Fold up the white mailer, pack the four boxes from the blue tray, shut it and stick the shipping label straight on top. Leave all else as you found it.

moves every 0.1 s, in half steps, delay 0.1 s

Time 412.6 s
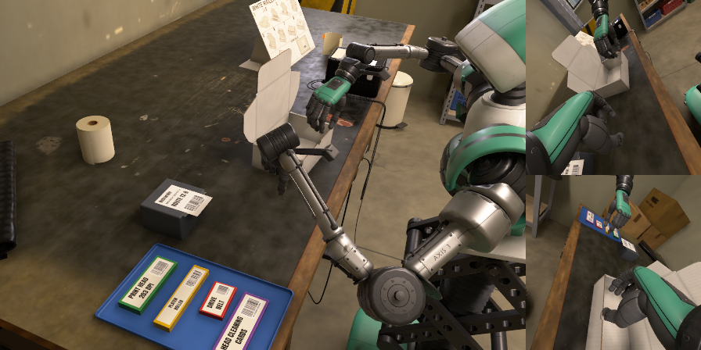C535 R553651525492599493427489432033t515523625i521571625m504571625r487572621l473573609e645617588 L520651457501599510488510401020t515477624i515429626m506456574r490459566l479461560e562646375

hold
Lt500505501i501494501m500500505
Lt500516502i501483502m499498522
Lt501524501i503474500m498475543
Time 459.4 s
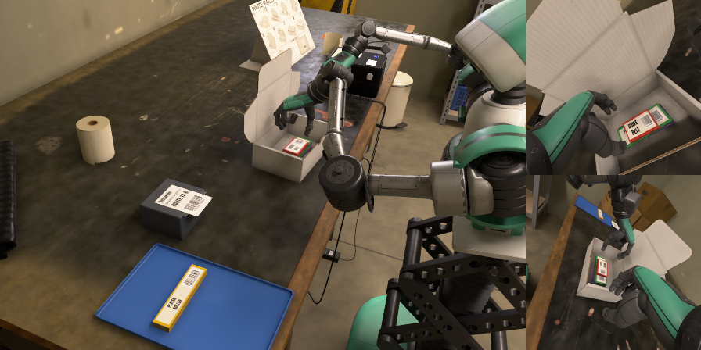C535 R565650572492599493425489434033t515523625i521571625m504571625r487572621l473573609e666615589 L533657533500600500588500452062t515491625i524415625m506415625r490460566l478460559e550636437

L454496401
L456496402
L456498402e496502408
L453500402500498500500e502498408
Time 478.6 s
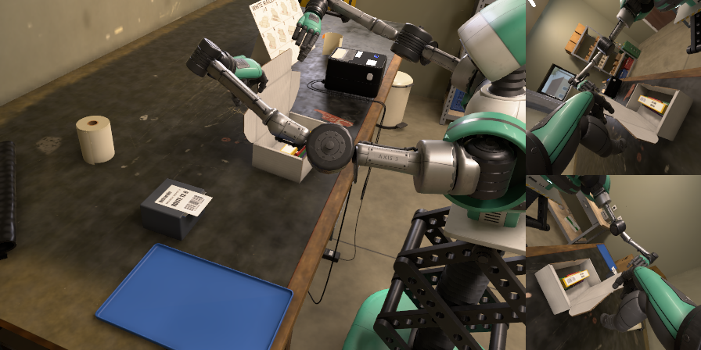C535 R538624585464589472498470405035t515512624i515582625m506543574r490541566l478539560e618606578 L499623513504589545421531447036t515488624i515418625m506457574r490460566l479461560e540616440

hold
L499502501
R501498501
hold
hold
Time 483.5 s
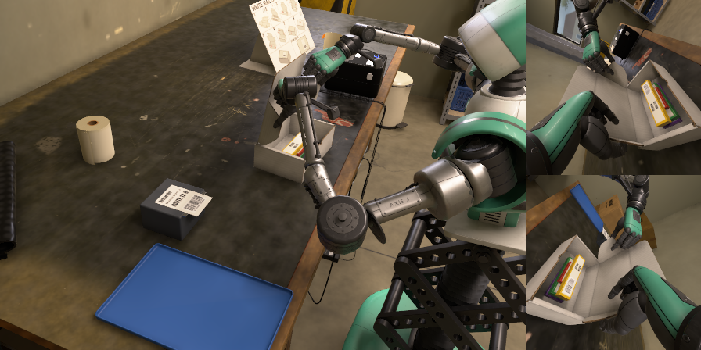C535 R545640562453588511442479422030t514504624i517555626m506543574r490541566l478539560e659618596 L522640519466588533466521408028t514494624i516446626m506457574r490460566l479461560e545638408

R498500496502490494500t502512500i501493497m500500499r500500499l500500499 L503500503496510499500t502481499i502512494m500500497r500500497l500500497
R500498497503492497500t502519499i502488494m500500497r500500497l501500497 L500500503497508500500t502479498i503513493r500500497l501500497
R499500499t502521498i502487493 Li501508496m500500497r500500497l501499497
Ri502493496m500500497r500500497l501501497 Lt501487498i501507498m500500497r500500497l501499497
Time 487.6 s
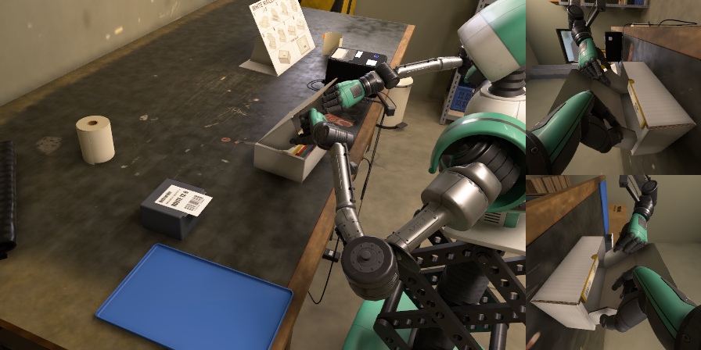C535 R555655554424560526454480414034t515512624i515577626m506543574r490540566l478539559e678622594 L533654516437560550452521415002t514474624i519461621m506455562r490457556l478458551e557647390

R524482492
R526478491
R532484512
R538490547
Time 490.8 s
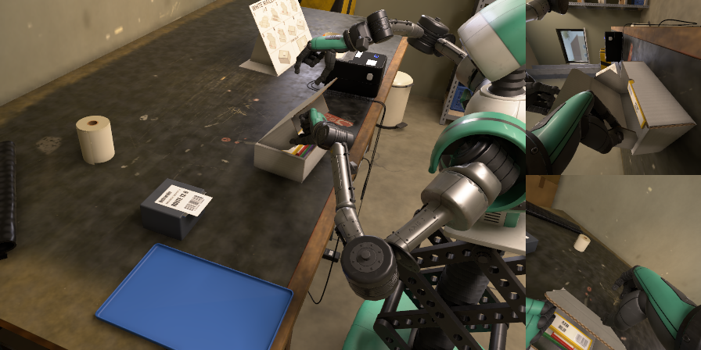C535 R538620537469595511411468531030t515516625i515578626m506543574r490540566l478539559e632602587 L533654516437560550452521415002t515475624i519462621m506455562r490457556l478458551e557647390

R508526451e472500483
R505516470
hold
R501500499500500500500
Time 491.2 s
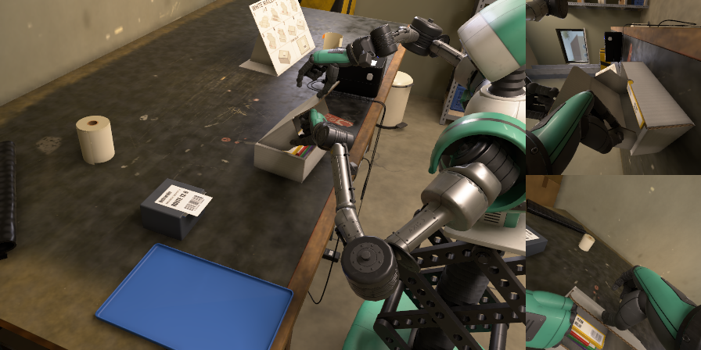C535 R539624529469595511411467532028t514518624i515578626m506543574r490540566l478539559e626602584 L534655516437560549452520415002t515475624i519462621m506455562r490457556l478458551e557647390

Rt501497500
hold
Rt501497500 Lt503487497i502510494
Rt501497500 Lt502494499i501504498
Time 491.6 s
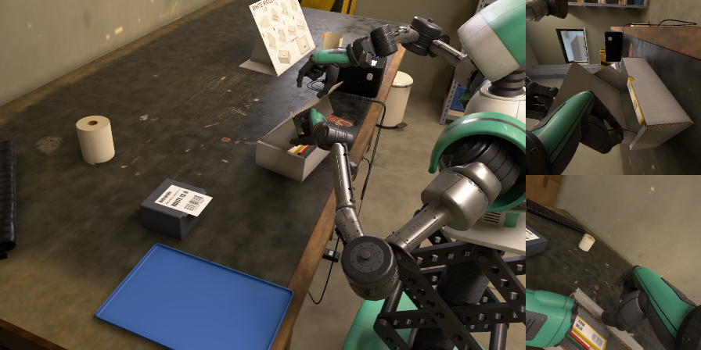C535 R539624529469595511411468532028t514517624i515578626m506543574r490540566l478539559e626602584 L533655516437560550452521415002t515475624i519462620m506455562r490457556l478458551e557647390

Lt500501500i500499500
Li500499501
Rt502497501 Lt501502500i500498501
Lt501502500
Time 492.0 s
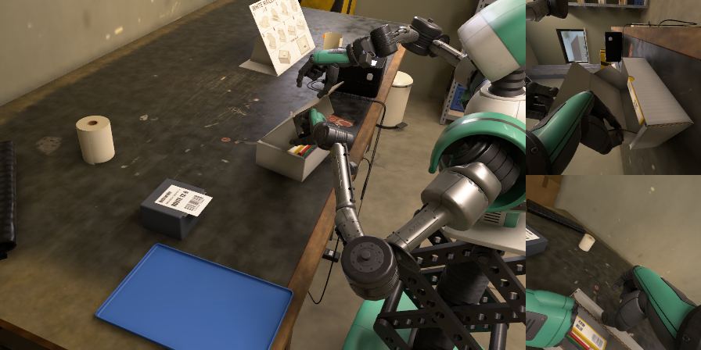C535 R539624529469595511411468532029t515516624i515578626m506543574r490540566l478539559e626602584 L533654516437560550452521415005t514477624i519460621m506455562r490457556l478458551e557647390

Lt501504499i499496501m500500501r500500501
Lt500508500i497481504m500501505r500503503l500501501
Rt501498500 Lt500511500i497472503m500501506r500502506l501502505
Lt500513501i497471503m500500506r500501504l500502504
Lt500515500i499478500m500499504r500500503l501501506
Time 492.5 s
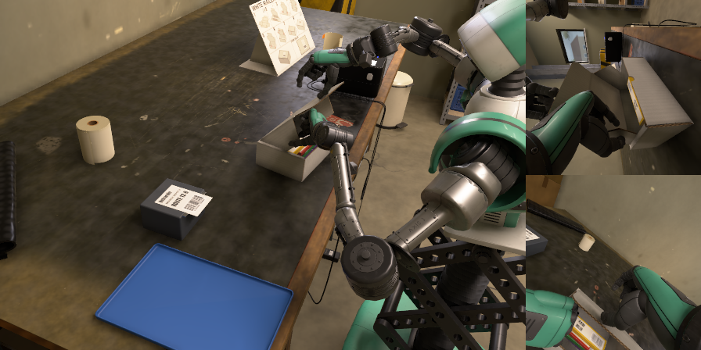C535 R539624529469595511411468532030t515516625i515578626m506543574r490540566l478539559e626602584 L534655516437560550452521415020t515485624i517445625m506456567r490460559l478459553e557647390

Lt500516500i499477500m500500502r500500502
Lt501515499i500477499m500500502l501500504
Rt500498499 Lt500513499i500480500m500501504r500500502l500500502
Lr500500502
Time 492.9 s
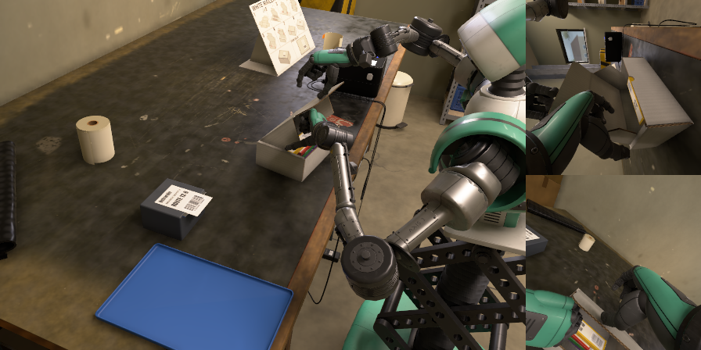C535 R539624529469595511411468532030t515516625i515578626m506543574r490540566l478539559e626602584 L533655516437560550452521415056t515504624i515413626m506455571r490460563l479461558e557647390

Lt500502500m500501502r500500502
Lt500498501r500500502
L501498499t500496501
L504496496t500496501
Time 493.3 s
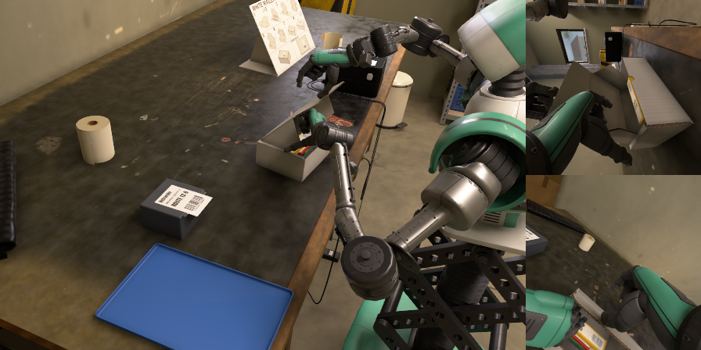C535 R539624529469595511411468532030t515516624i515578626m506543574r490540566l478539559e626602584 L533655516437560550452521415067t515511623i515402626m506456574r490460565l478461559e557647390

Rt500498501 L511490491t500496501
L518484489t500497500
L522480485
L520480480
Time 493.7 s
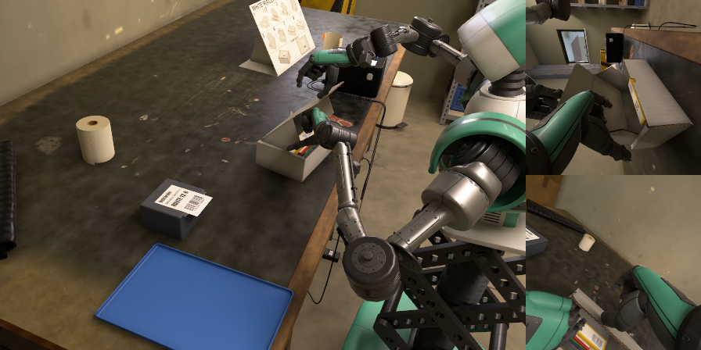C535 R539624529469595511411468532030t515516624i515578626m506543574r490540566l478539559e626602584 L535653515437560550452521415063t515506625i515402626m506456574r490460566l478461560e557646389

L500484455
L474490424
L461492417504500496500
Rt500499500 L463494430511498488500
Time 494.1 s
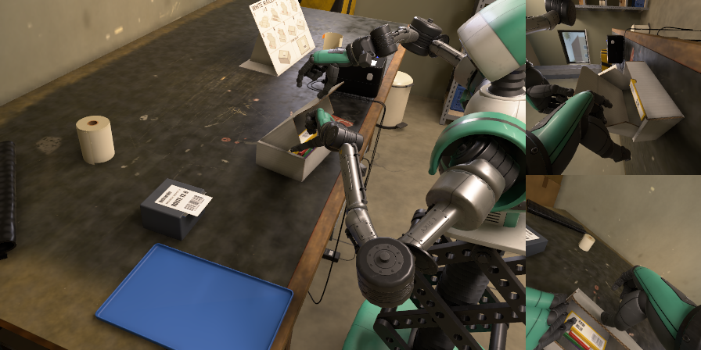C535 R539624529469595511411468532030t515516625i515578626m506543574r490540566l478539559e626602584 L536650507437560550452521415061t515505624i515402626m506456574r490460566l478461560e561636378

L472496459516496479500
L482496484521494473500
L487498497524494470500
L489500498524494470500
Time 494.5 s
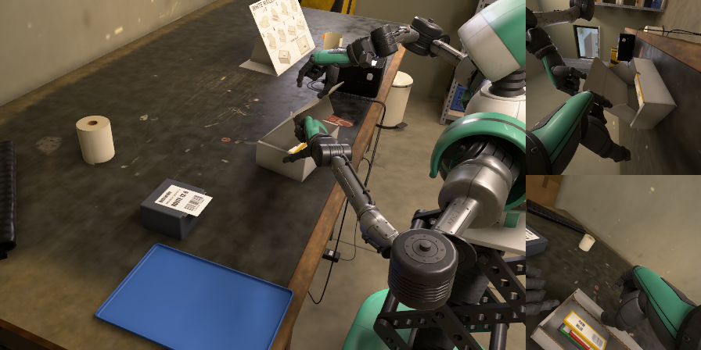C535 R539624529469595511411468532029t515516624i515578626m506543574r490540566l478539559e626602584 L530648495444562555458537417061t515505624i515402626m506456574r490460566l478461560e567622368

L490498499524494470500
L490498499524494470500
L490500499524494470500
L491500498524494470500
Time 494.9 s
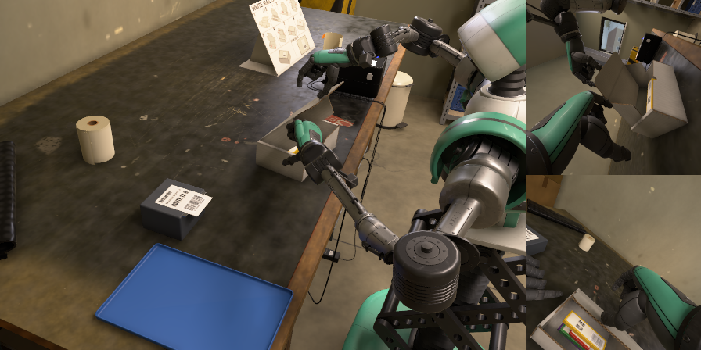C535 R539624529469595511411468532029t515516624i515578626m506543574r490540566l478539559e626602584 L528648495455563564473558424061t515505624i515402626m506456574r490460566l478461560e569624367

L490500496524492470500
L490500496524492470500
L490500499525494472500
L490500499524494470500
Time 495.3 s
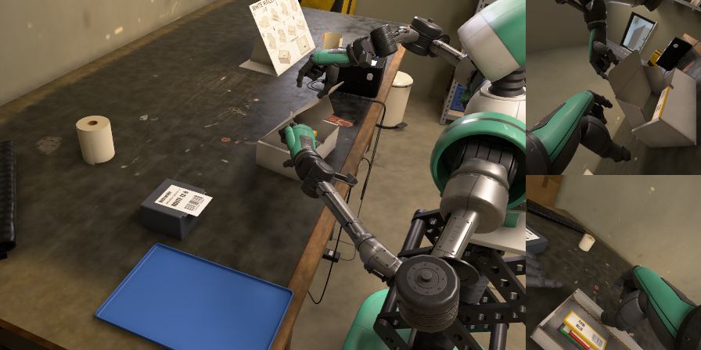C535 R539624529469595511411468532029t515516624i515578626m506543574r490540566l478539559e626602584 L526648495466560573492575434061t515505624i515402626m506456574r490460566l478461560e574638368

L491500498524494470500
L491500498524494470500
L491502498524494470500
L491500498524494470500
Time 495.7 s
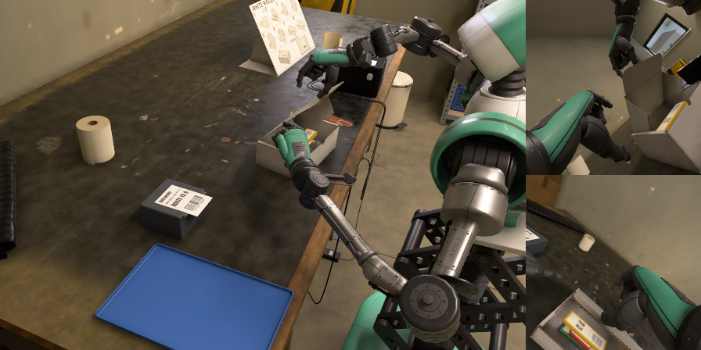C535 R539624529469595511411468532029t515516624i515578626m506543574r490540566l478539559e626602584 L524648495475552581512585449061t515505624i515402626m506456574r490460566l478461560e580651371

L491502498524492470500
L490500499524492470500e534552531
L492500501524494473500
L493502499524494473500
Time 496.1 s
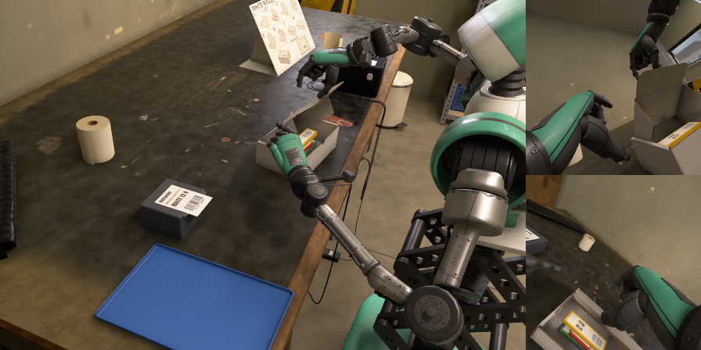C535 R539624529469595511411468532029t515516624i515578626m506543574r490540566l478539559e626602584 L522648495481542589534588466061t515505624i515402626m506456574r490460566l478461560e586662377

L491502498524494470500
L491502498524494470500
L493502499524492470500
L493502502524492470500
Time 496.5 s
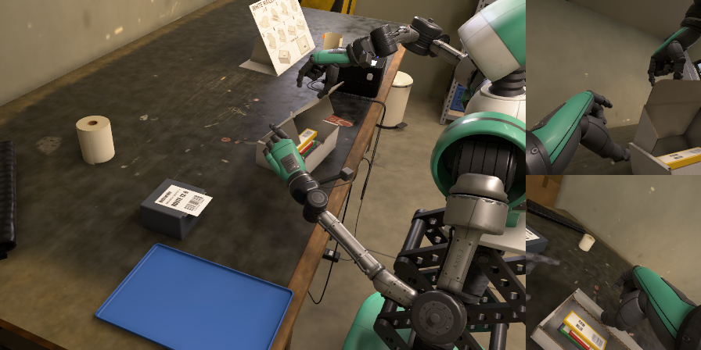C535 R539624529469595511411468532029t515516624i515578626m506543574r490540566l478539559e626602584 L520648495485529594554583483061t515505624i515402626m506456574r490460566l478461560e593670383

L503514524517496478500
L516528549511498488500
L517522544505498494500
L508508521
